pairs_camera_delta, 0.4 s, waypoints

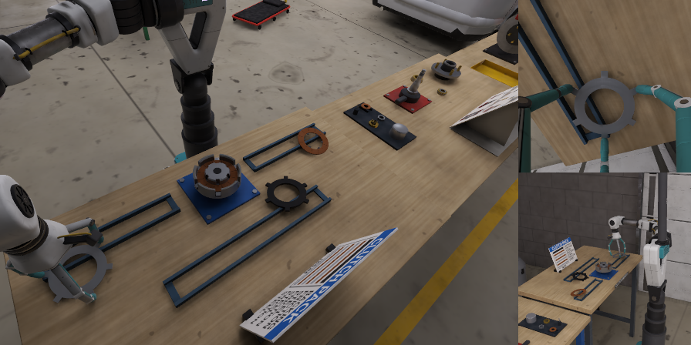R -383 205 575, -17 53 83, -33 76 -56, 124, tips 0 -69 200, 58 34 200, -60 34 200. Base. Camera 621, 8 -65 -76

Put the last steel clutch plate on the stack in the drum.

position x=-1 y=+2 z=+3 rotation rx=+0.0 ry=+0.2 rz=-0.3 grip=-25 thumb thumb_x=+0 thumb_y=+14 thumb_z=+0 index index_x=-17 index_y=-10 index_z=+0 middle middle_x=+18 middle_y=-10 middle_z=+0 | base forward=+0 left=+0 turn_left=+0.0
